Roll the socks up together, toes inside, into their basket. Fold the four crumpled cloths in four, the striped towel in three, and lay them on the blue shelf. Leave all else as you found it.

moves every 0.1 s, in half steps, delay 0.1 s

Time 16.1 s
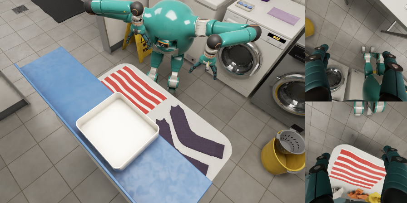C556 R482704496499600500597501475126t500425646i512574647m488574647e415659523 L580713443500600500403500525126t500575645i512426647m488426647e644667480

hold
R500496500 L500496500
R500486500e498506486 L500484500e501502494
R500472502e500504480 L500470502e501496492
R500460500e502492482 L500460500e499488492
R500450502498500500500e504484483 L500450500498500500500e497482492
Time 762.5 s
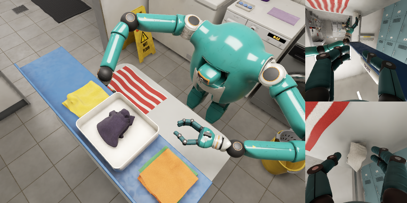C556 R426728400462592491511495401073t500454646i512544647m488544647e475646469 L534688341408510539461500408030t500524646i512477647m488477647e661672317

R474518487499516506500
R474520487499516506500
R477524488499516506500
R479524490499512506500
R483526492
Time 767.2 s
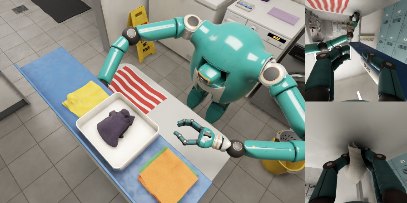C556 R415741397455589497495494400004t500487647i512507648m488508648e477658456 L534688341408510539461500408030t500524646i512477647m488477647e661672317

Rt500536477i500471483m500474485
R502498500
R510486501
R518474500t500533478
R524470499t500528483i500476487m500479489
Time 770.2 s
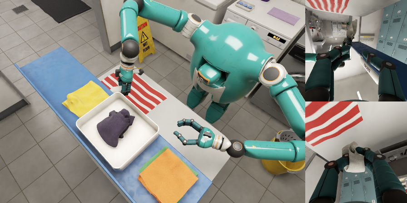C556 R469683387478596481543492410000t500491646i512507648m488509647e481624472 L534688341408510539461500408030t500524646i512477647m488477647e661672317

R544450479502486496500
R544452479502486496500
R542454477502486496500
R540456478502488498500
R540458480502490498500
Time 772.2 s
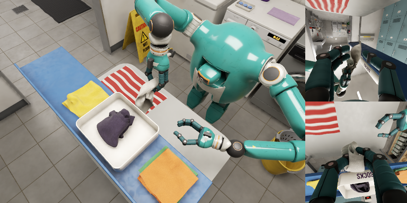C556 R506644366495598480573490432000t500491646i512506648m488509647e496609448 L534688341408510539461500408030t500524646i512477647m488477647e661672317

hold
hold
hold
hold
hold
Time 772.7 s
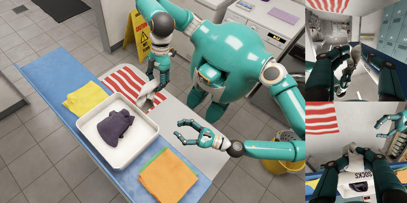C556 R507644366495598480573490432000t500491646i512506648m488509647e497608448 L534688341408510539461500408030t500524646i512477647m488477647e661672318

hold
hold
hold
hold
hold
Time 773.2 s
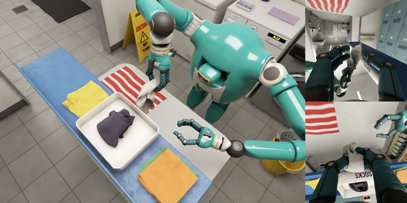C556 R507644366495598480573490432000t500491646i512506648m488509647e497608448 L534688341408510539461500408030t500524646i512477647m488477647e661672318

hold
hold
hold
hold
hold
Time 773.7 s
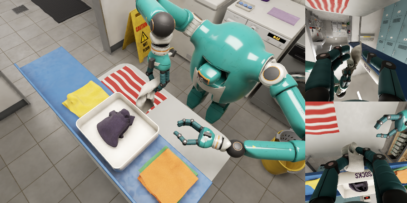C556 R507644366495598480573490432000t500491646i512506648m488509647e497608448 L534688341408510539461500408030t500524646i512477647m488477647e661672318

R500500498502506500500 L500500504
R500500498502514500500 L503502508500498502500
R502500498500518500500 L505502510500496502500
R502500498500518500500 L505502510502496502500
R502500498500518500500 L503500512500498504500
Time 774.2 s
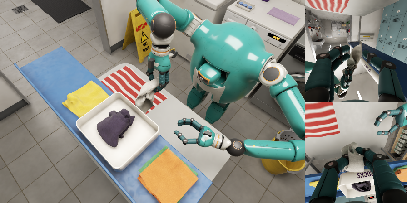C556 R507644365494598481567490426000t500491646i512506648m488509647e498607447 L535689342408509538462500407030t500524646i512477647m488477647e662673318

R502500498500518500500 L503502510500496504500
R502500498500520500500 L503500510
R502500498500520500500 L503500512500496502500
R502500498500520500500 L504502514500496504500
R502502498500522500500 L504502514502496504500
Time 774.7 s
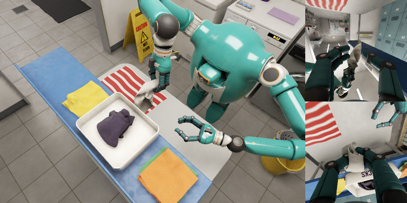C556 R507644365490598482553490416000t500491646i512506648m488509647e500606446 L536688345407506535465499406030t500524646i512477647m488477647e664676319

R502502496500524500500 L503500512502496504500
R502500496500526500500 L504502514500496504500
R502500496500526500500 L504502516500496504500
R502500496500526500500 L502502516500496504500
R502500496500528500500e515490492 L502502516500494504500
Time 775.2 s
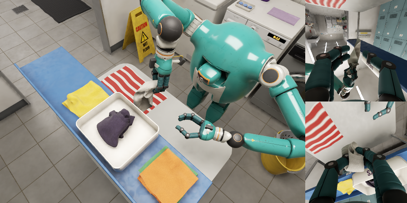C556 R507644364486598485532490406000t500491646i512506648m488509647e502605444 L537689348405503531469499405030t500524646i512477647m488477647e666682321

R502500496500530500500 L504502516501494506500
R504500498500530500500 L504502518501494506500
R504500498500530500500 L502500518500494504500
R502502496500532500500 L500502518500494504500
R501500494500534500500 L500502520501496506500
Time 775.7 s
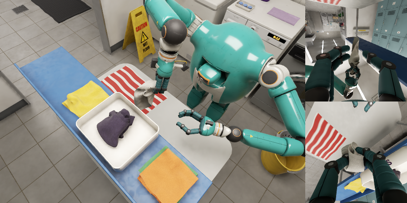C556 R508644363483598489505490401000t500491646i512506648m488509647e505603441 L537689353403498526474498403030t500524646i512477647m488477647e667689323

R501500494500534500500 L502502520503494506500
R502500496500534500500e521490488 L502502520503494506500
R504502496500534500500 L500502520501494506500
R504500496500534500500 L500502520501494506500
R502502496500534500500 L500502518500494504500
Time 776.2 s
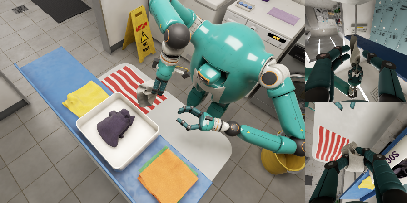C556 R508644362480598495473490404000t500491646i512506648m488508647e510602437 L538689358402493521479498402030t500524646i512477647m488477647e666698328

R501500494500534500500 L498502518500494504500
R502500496500534500500 L498502520501494506500
R502502496500534500500 L498502520503494506500
R502500496500534500500 L498502520503494506500e493542529
R502500496500534500500 L498502520501494506500e491542529
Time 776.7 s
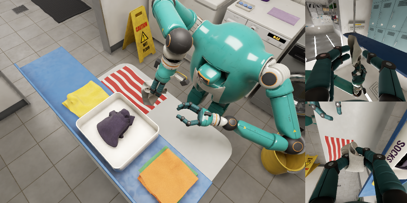C556 R508645361480598502444490418000t500491646i512506648m488508647e514602432 L537690363402488515485498401030t500524646i512477647m488477647e665708333

R502500496500532500500 L498502518500494504500e491538527
R502502496502532500500 L496502519500494504500e491532525
R501500494500530500500 L496502517500494504500e491530525
R502502496500530500500 L496502519500496504500e491530527
R500504496500528500500 L496502519502496504500e491530527
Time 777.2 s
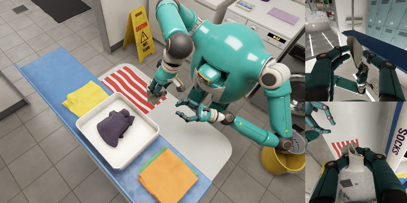C556 R509644360481598508422490438000t500491646i512506648m488508647e518603428 L537690368402484509491498400030t500524646i512477647m488477647e663717340

R502500496500526500500 L496500517501494506500e491526525
R502500496500526500500 L496502515500494504500e491526525
R502500496500526500500 L496502515500496504500e491524525
R502500498500524500500 L496502515500496504500e491522525
R500500498500522500500 L495502513500496504500e491520525
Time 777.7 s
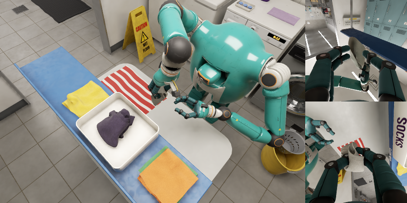C556 R509645359484598513409490460000t500491646i512506648m488508647e521605424 L536690372402480505495499400030t500524646i512477647m488477647e660725348

R500500498500522500500 L495502513e491520525
R500500496500520500500 L495502513500496502500e493518525
R502502496500520500500 L497500512502496504500e492518523
R502500498500518500500 L497500512500496504500e492516523
R500502498502518500500 L495502511e492516523
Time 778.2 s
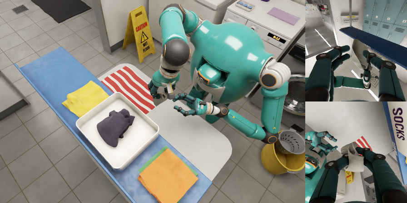C556 R510645358487598516403490479000t500491646i512506648m488508647e523607421 L534691376403476501499500400030t500524646i512477647m488477647e658730354

R500498498500518500500 L495498511500498502500e492514523
R502502498500518500500 L495502511502496502500e494514523
R502500498500516500500 L495502511500496502500
R500500498500510500500 L499500506500498502500
R500502500
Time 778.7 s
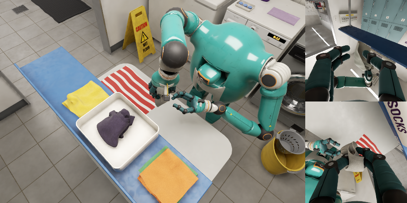C556 R510645357489598518401490495000t500491646i512506648m488508647e525609418 L533691379403475498502500400030t500524646i512477647m488477647e656734360

hold
hold
hold
hold
hold
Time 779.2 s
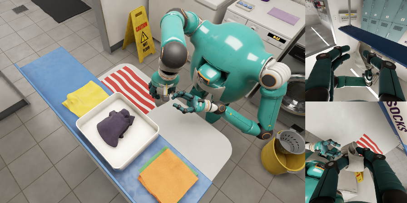C556 R510645357490598518401490497000t500491646i512506648m488508647e525610418 L533691379403474498502500400030t500524646i512477647m488477647e656734361

hold
hold
L492498499
L486494498
L479490496
L477488494
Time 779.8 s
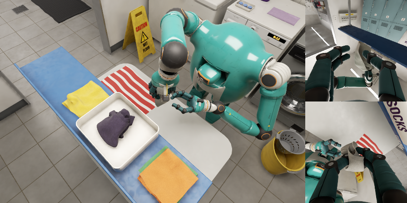C556 R510645357489598518401490497000t500491646i512506648m488508647e525609418 L532690379403474498502500400030t500524646i512477647m488477647e654734360

L477486494
L477488494
L479490494
L483492496
L492496499
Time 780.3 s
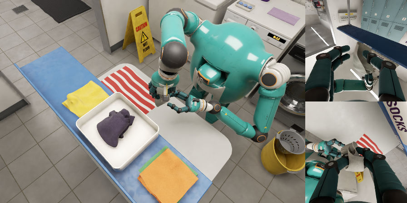C556 R510645357489598518401490497000t500491646i512506648m488508647e525609418 L526687377403474498502500400030t500524646i512477647m488477647e646733356

L498498500
hold
hold
L492498499
L484496500
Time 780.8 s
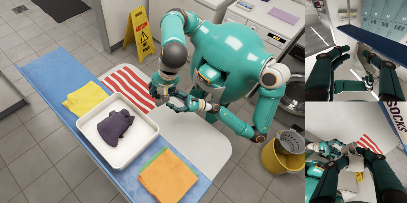C556 R510645357489598518401490497000t500491646i512506648m488508647e525610418 L524687377403474498502500400030t500524646i512477647m488477647e645732356

L480496500
L480496500
L480496500
L482496500
L490496499
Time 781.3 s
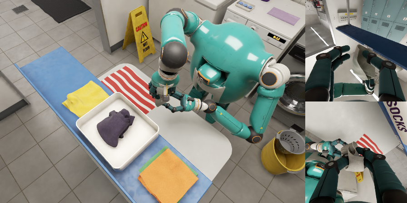C556 R510645357489598518401490497000t500491646i512506648m488508647e525610418 L519685377403474498502500400030t500524646i512477647m488477647e639732355

hold
L500500500
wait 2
Lt500494500i500505500m500505500
hold
Lt500494500i500505500m500505500
Lt500494500i500505500m500506500
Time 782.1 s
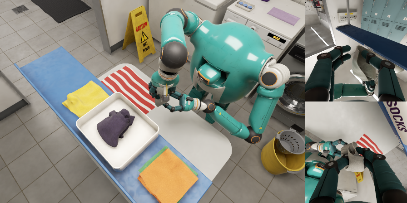C556 R510645357490598518401490497000t500491646i512506648m488508647e525610418 L518685377403474498502500400023t500520646i512480647m488480647e638732355

Lt500494500i500505500m500505500
Lt500494500i500505500m500506500
Lt500494500i500505500m500506500
Lt500494500i500505500m500506500
Lt500494500i500505500m500506500
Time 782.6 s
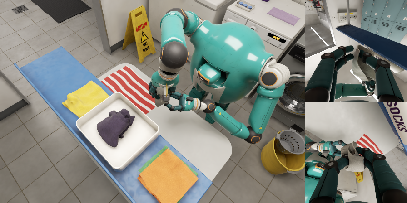C556 R510645357490598518401490497000t500491646i512506648m488508647e525610418 L518685377403474498502500400008t500512646i512487647m488488647e638732355

Lt500494500i500505500m500506500
Lt500494500i500505500m500506500
Lt500494500i500506500m500506500
Lt500495499i500506500m500507499
Lt500497498i500507499
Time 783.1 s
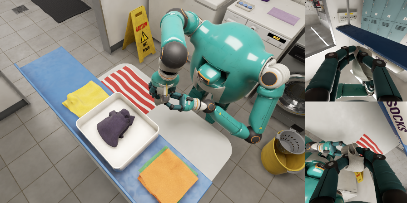C556 R510645357490598518401490497000t500491646i512506648m488508647e525610418 L518685377403474498502500400000t500506647i512493647m488493648e638732355

Lt500491496i500506497m500509496
Lt500478488i500515492m500518491
Lt500468480i500522487m500526485
Lt500465476i500525485m500529483
Lm500529482
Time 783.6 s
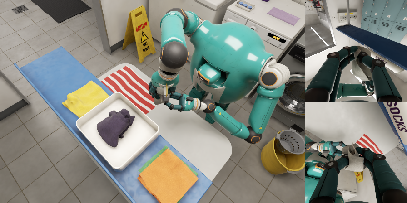C556 R510645357490598518401490497000t500491646i512506648m488508647e525610418 L518685377403474498502500400000t500504646i512497646m488494649e638732355

hold
Lt500468477
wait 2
R490504505498494498500 L504494496497504494500
R483510510496486498500 L507488491495506489500
R477512513496484496500 L509486489492506485500
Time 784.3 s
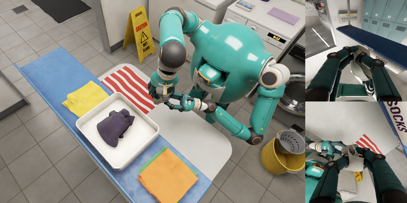C556 R509646358489598517401490494000t500491646i512506648m488508647e524609419 L519684376403477500501499400000t500503646i512497646m488494648e638730352

R477514513496484496500 L511488491492506483500
R477514513494484497500 L511484489492506483500
R477512515494482497500 L511482489492506481500
R476514517494480497500e470490536 L511482489492506481500e500452460
R476516517494478497500 L511482489492508479500e501412439
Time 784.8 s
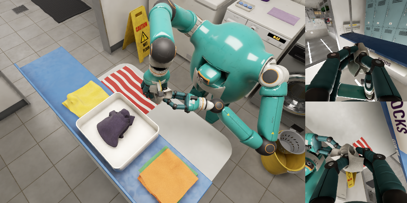C556 R503650362490599510403493478000t500491646i512506648m488508647e514607428 L522680373400493506494492401000t500503646i512497646m488494648e638713332

R476516517494478497500 L511480489492508479500e502380425
R475514515494476497500 L510476485489508477500e503374437
R475518515493474495500 L509478487489508475500
R478516517491474495500 L509474489489510473500
R480518516492472497500 L509472489489510471500
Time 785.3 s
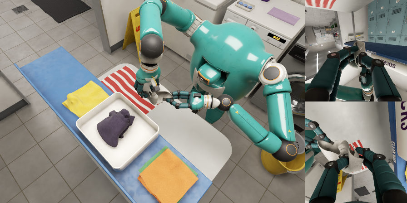C556 R496654366493600502410494457000t500491646i512506648m488508647e505606438 L524675370402515513485485402000t500502646i512498646m488494648e638686318

R483518514492472497500 L507470487489510471500
R487518509492472497500 L505470489487510469500
R489518509494474497500 L503470492487512469500i500521487
R493518509494476499500 L501468490489512469500
R493518509494476499500 L499468488489510469500t500470478
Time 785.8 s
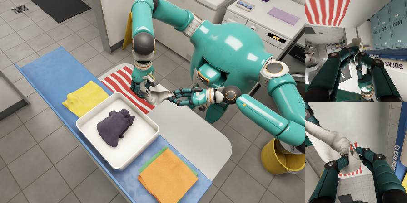C556 R493659369496600493424493436000t500491646i512506648m488508647e497609446 L526668367411542519470479407000t500501645i512499645m488494648e639652314

R495516509494476499500 L497468488486510467500
R495516509494476499500e484506522 L497468488486510467500
R495516509492478501500e485504524 L495468489489512469500
R497514508494478501500e484508522 L495470489489512471500
R499514508494478499500e484510520 L493472489489510471500
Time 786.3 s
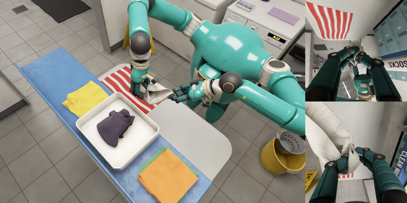C556 R492664371499599486439488421000t500491646i512506648m488507647e492611453 L525660363429568520455479413000t500501645i512499645m488494648e633635317

R499514506494480499500 L493472487487508473500
R499512508494480499500 L491474487487508475500
R501512508496480500500 L491476489489508475500
R501510508496482500500 L491478489491508477500
R501508506496484500500 L491478489492508479500
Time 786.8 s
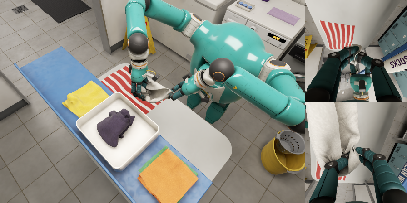C556 R492667373502598482456484412000t500491646i512506648m488507647e489614458 L524653360450585517444483419000t500501645i512499645m488494648e620627322

R503508506496486498500 L491480489492506481500
R503506506496486498500 L491480491490506483500t500471479
R505508506496486500500 L491482491490506483500
R503506506496488500500 L491482491492506483500
R503506506496488498500 L489482491492506485500
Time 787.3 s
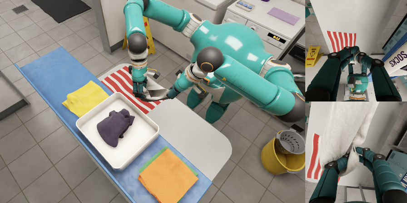C556 R493669375505597478468481407000t500491646i512506648m488507647e487616461 L522648357466593513436487424000t500501645i512499645m488494648e609621329

R502506504498488498500 L491484493493504487500
R502504504 L496490496495502492500
R500502502500498500500t500521489i500482491m500486493
R500500500t500524487i500480490m500483492 L502500498500500500500
Rt500527484i500477488m500481490
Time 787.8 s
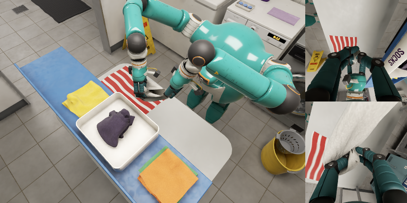C556 R493670375507597477474480406000t500491646i512506648m488507647e485618463 L520645356474596510433490426000t500501645i512499645m488494649e602618334

Rt500529482i500475486m500479489
R502500498t500526484i500478488m500482490
R503498494t500507494i500497496m500498497
R505496489t500482499i500520499m500520500
R506494485t500472500i500525500m500526501
R506494485t500469500i500530499m500530500
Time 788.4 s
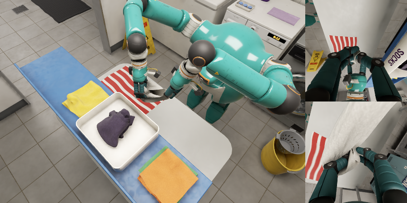C556 R494670374507597477473480406003t500490645i512509647m488511646e486618461 L520645355474596510433490426000t500501645i512499645m488494648e602618334

R505492487t500482500i500519499m500517500
R503490488t500494500i500509500m500507500
R503488490i500502500e509488493
R501488492e509488493
R502486496
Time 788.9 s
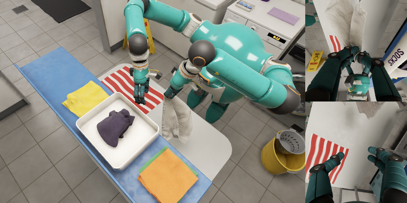C556 R495667371508597477473480406057t500462645i512536647m488537647e487616458 L520645355474596510433490426000t500501645i512499645m488494649e602618334

R500488498
R498486500
R496484502
R495482507
R493484511
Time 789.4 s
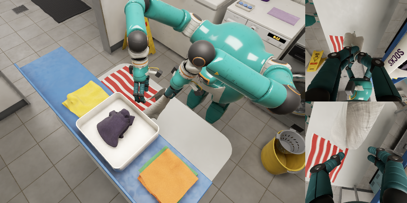C556 R494663370507597477474480406056t500463646i512536646m488536647e488615457 L520645355474596510433490426000t500501645i512499645m488494649e602618334

R491486513
R493490511
R497494506
hold
hold
